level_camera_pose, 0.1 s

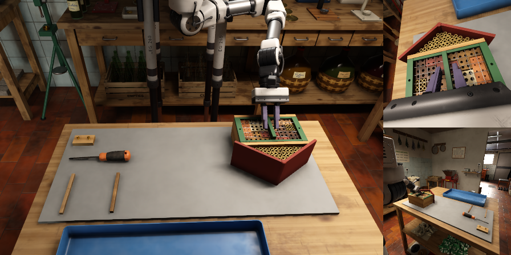R 275 628 709, 4 71 -70, -100 0 -5, 26. Base. Camera 754, 2 67 74, 100 -2 0
R569657427504571430400500495026 B500500500

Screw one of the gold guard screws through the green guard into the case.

R568653427
